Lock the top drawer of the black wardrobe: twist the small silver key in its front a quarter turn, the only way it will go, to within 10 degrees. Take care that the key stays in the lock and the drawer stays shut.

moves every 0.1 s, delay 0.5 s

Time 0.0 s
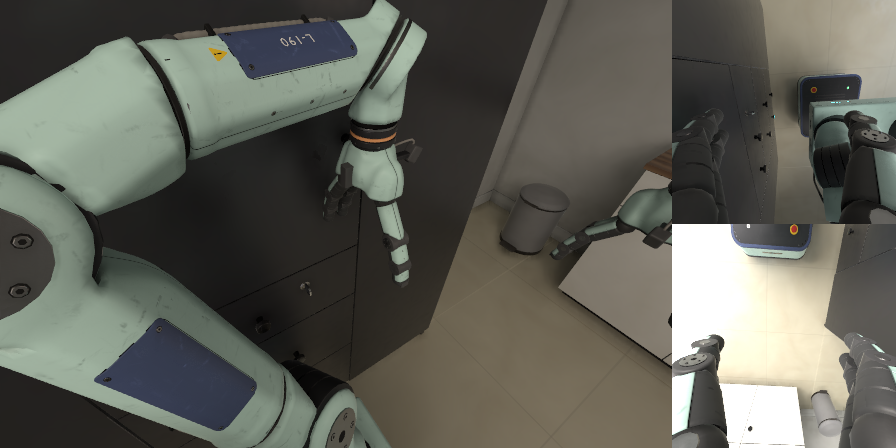C541 R619604335500600500447500585152t500408677i515590678m485590678e585548254 L511589345500600500553500415152t500592677i515409678m485409678e450526280

hold
R497501500500500501500t500504500i500497500m500497500
R493503499501501504500t500507500i500493500m500493500
R487506499502502508500t500510500i500490500m500490500
R479510498503502512500t500510500i500489500m500489500
R473513498505503515500t500509500i500489500m500489500
R468514498506504517500t500508500i500489500m500489500
R466514497506506518500t500506499i500490499m500490499
R466515497506507518500t500506499i500490499m500490499
R465515497506508517500t500506500i500489500m500489500
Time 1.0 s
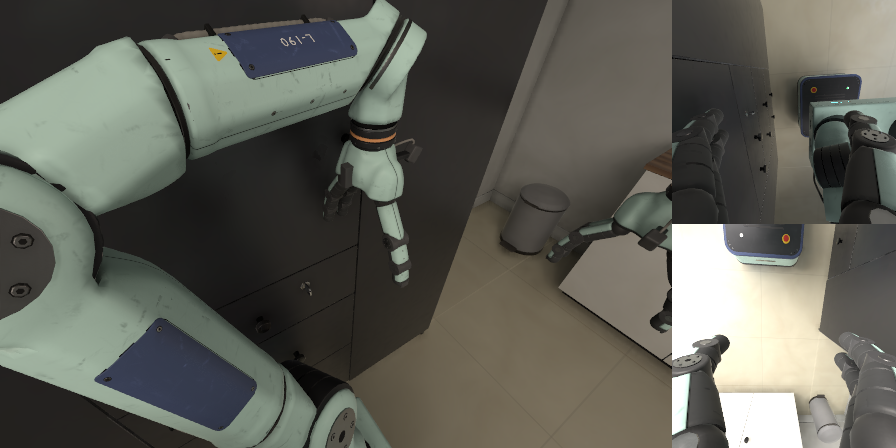C541 R613607334489599503449492586139t500418677i515580679m485580679e587547251 L511589345500600500553500415152t500592677i515409678m485409678e450526280

R465515498506508517500t500507500i500489500m500489500
R464515498506509517500t500508500i500488500m500488500
R464515498506510517500t500509500i500488500m500488500
R463515498505510516500t500509500i500488500m500488500
R463515498505510516500t500509500i500488500m500488500
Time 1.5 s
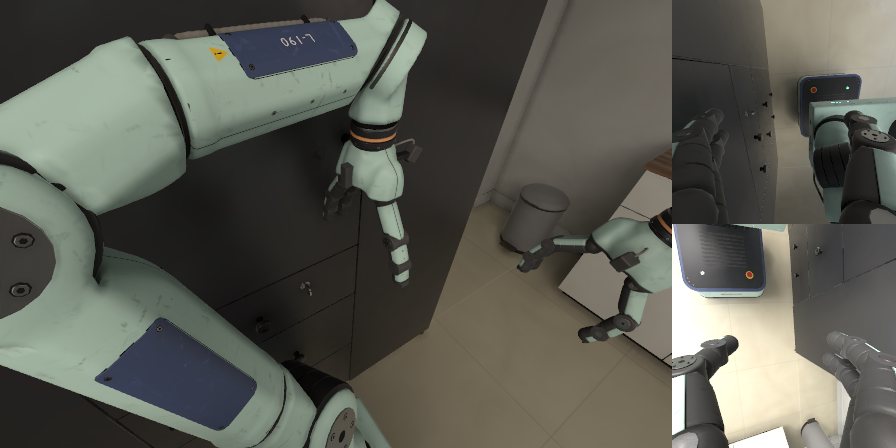C541 R594615334460590516465469588112t500429676i515564678m485564678e593542239 L511589345500600500553500415152t500592677i515409678m485409678e450526280

R462515499505511516500t500509500i500488500m500488500
R462515499504511516500t500509500i500488500m500488500e507500491
R461515499503511516500t500509500i500490500m500490500
R461515500503511516500t500510500i500495500m500495500
R463514500503511515500t500511500i500496500m500496500
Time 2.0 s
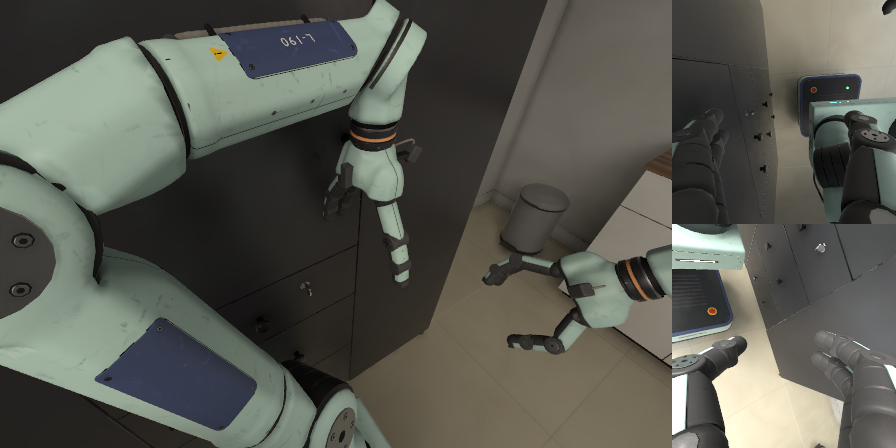C541 R574623333440573533493454588082t500442677i515546678m485546678e597540230 L511589345500600500553500415152t500592677i515409678m485409678e450526280

R466513500502510513500t500512500
R468512500501509512500t500501500
R472510501501508511500t500506499i500494499m500494499
R476508501501507509500t500502500i500499500m500499500e524523504
R478507501501506508500t500505500i500501500m500501500e523525505
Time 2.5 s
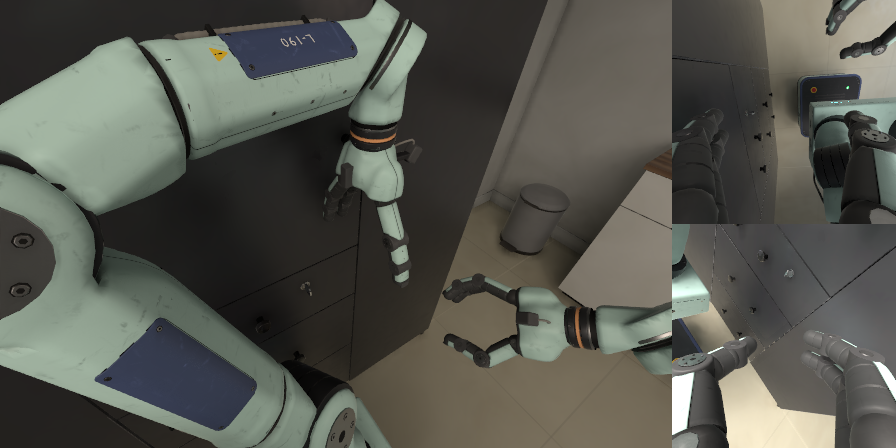C541 R553630334431551550525451584056t500456677i515534678m485534678e603542227 L511589345500600500553500415152t500592677i515409678m485409678e450526280

R479507501501506508500t500503500i500499500m500499500e518523508
R478507501500505508500i500502500m500502500e508516513
R478507501500505508500e496507519
R478507502500506509500e486500523
R476508503500506509500e479498528
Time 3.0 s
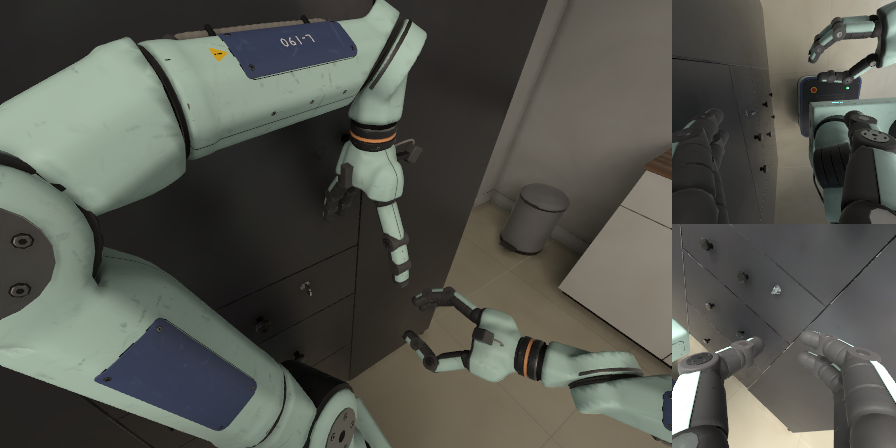C541 R538635335430538561545457578045t500464676i515531678m485531678e614553229 L511589345500600500553500415152t500592677i515409678m485409678e450526280

R469510504500507511500e476504536
R462511506500509513500e477514542
R457513509500510515500e477526549
R454514511499510516500e475534552
R453513514499510515500e472538551
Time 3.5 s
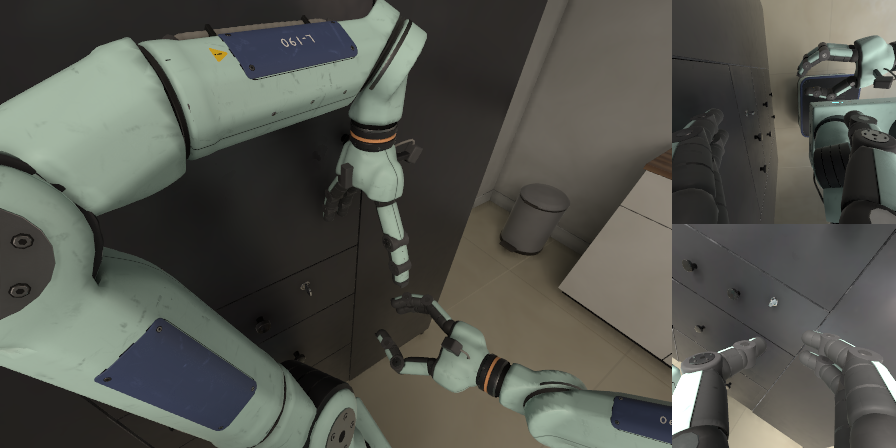C541 R525639336431527568559465573045t500465676i515533678m485533678e611557240 L511589345500600500553500415152t500592677i515409678m485409678e450526280

R455512516499509515500
R462509518499507513500
R470505519500506511500
R479502516500504508500e483522519
R488501511500502505500
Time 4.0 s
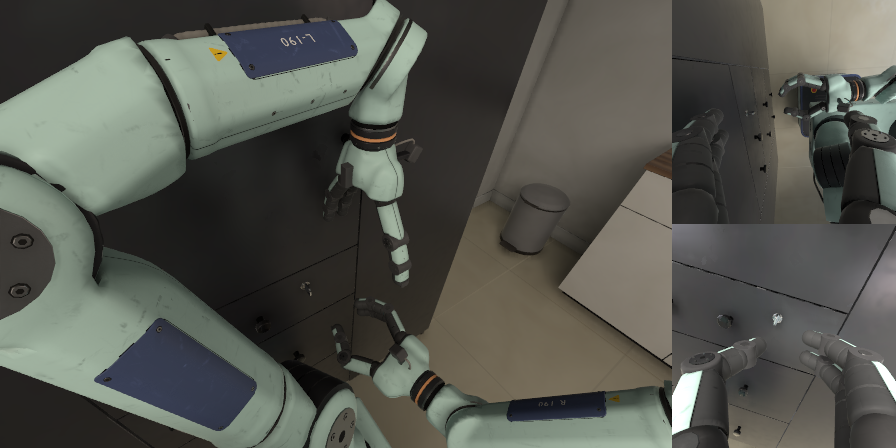C541 R502645341439510579577484561045t500465676i515533678m485533678e598570265 L511589345500600500553500415152t500592677i515409678m485409678e450526280

R495499506
hold
hold
hold
R500499500t500503500i500497500m500497500
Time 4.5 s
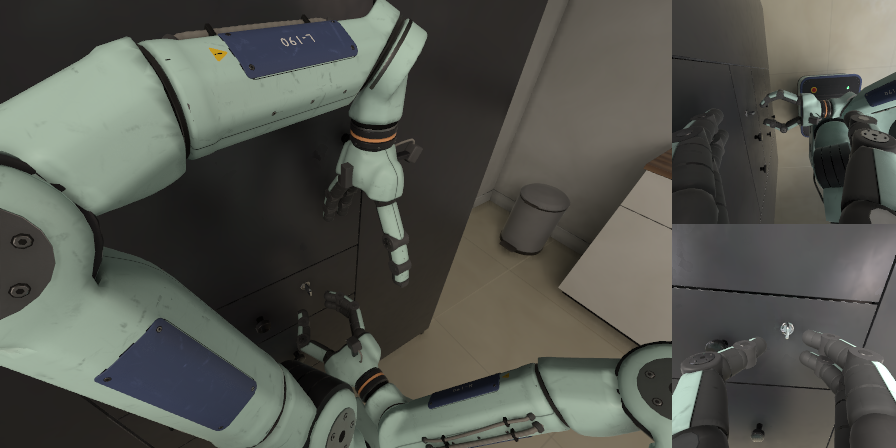C541 R488648350446501584584500554045t500465676i515533678m485533678e586584279 L511589345500600500553500415152t500592677i515409678m485409678e450526280

R500497502t500504500i500495500m500495500
R499495504t500504500
R499494506t500504500i500496500m500496500
R498493508t500504500i500496500m500496500
R496493509t500504500i500496500m500496500
R495495509t500504500i500496500m500496500
R496497509t500504500i500496500m500496500
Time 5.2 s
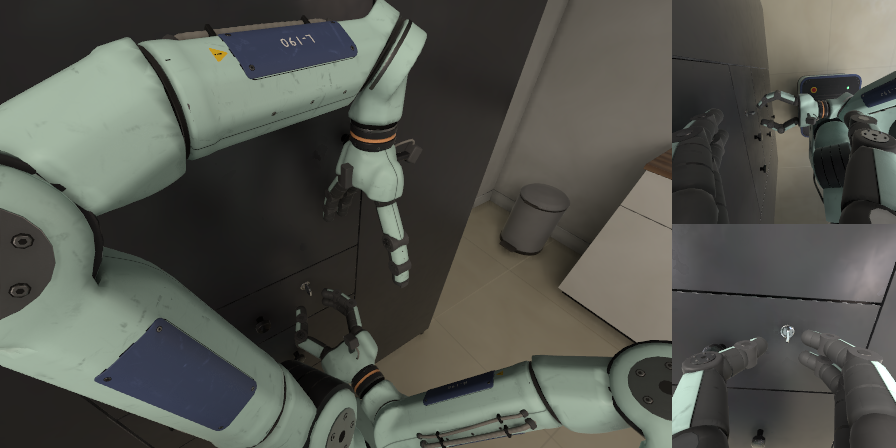C541 R488647351446500584584500554039t500468676i515530678m485530678e586583279 L511589345500600500553500415152t500592677i515409678m485409678e450526280

R496498508t500504500i500496500m500496500e498503502
R496499507t500504500i500496500m500496500
R498499505t500504500i500496500m500496500
R498500503500500501500t500504500i500496500m500496500
R499500501499501502500t500504500i500496500m500496500
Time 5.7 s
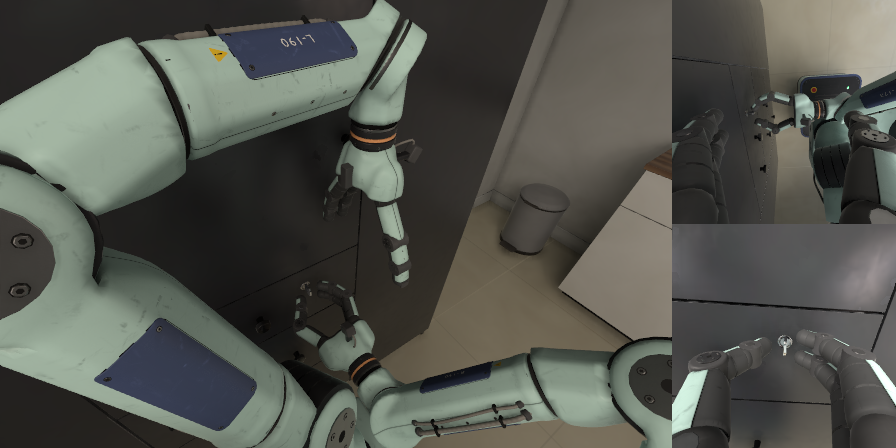C541 R486644356446500584584500554028t500474676i515524678m485524678e584581279 L511589345500600500553500415152t500592677i515409678m485409678e450526280

R500500501498500503500t500504500i500496500m500496500
R500500501496500505500t500504500i500496500m500496500
R500500502495500508500t500504500i500496500m500496500
R499500502494500510500t500504500i500496500m500496500
R500500501493500511500t500504500i500496500m500496500
